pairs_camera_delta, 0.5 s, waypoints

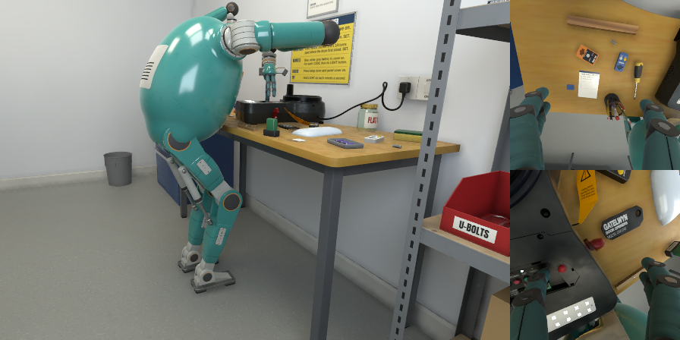R 63 -321 1474, 0 100 -4, 8 -4 -100, 126, tips 0 -75 146, 12 74 146, -12 74 147. L -133 -656 1879, -3 96 26, 50 24 -83, 126, tips 0 75 145, 12 -74 147, -12 -74 147. Base. Camera 936, 3 -97 -26

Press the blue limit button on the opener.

R: position x=-2 y=-17 z=+8 rotation rx=-0.2 ry=+0.3 rz=-0.2 index index_x=+0 index_y=+0 index_z=+0 middle middle_x=+0 middle_y=+0 middle_z=+0 | L: position x=+0 y=+0 z=+0 rotation rx=-0.2 ry=-0.1 rz=-0.3 | base forward=+0 left=+0 turn_left=+0.0
